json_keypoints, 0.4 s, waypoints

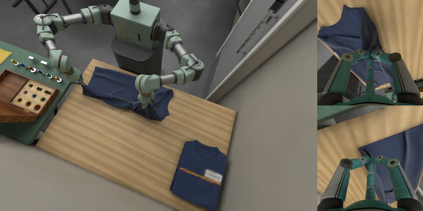R 514 -223 908, 0 0 -100, -71 71 0, 1, tips 0 -9 145, 7 5 143, -6 5 143. L 508 269 989, 4 0 -100, 100 9 4, 3, tips 0 11 145, 8 -4 144, -8 -4 144. Base. Camera 777 414 1822, -32 -8 -94, -36 93 4
{"right": {"points": [513.7, -222.9, 1028.3, 521.0, -230.5, 908.3, 506.1, -215.6, 908.3], "thumb": [0.0, -9.0, 144.6], "index": [7.2, 5.1, 143.3], "middle": [-5.9, 5.0, 143.5]}, "left": {"points": [503.4, 268.9, 1109.1, 520.0, 270.1, 989.7, 496.8, 268.0, 988.8], "thumb": [0.0, 10.8, 144.5], "index": [7.8, -4.3, 143.9], "middle": [-8.4, -4.1, 143.6]}, "base": [0.0, 0.0, 0.000]}

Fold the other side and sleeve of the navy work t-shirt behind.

{"right": {"points": [490.9, -224.2, 1013.9, 498.8, -231.4, 894.0, 484.6, -217.3, 893.9], "thumb": [0.0, -3.0, 141.3], "index": [1.8, 1.0, 139.8], "middle": [1.1, -0.4, 138.8]}, "left": {"points": [460.0, 267.7, 1080.9, 474.3, 268.5, 961.3, 454.3, 266.8, 960.6], "thumb": [0.0, 4.8, 141.3], "index": [-1.1, 0.0, 138.8], "middle": [-0.3, -0.3, 139.1]}, "base": [0.3, 0.0, 0.000]}
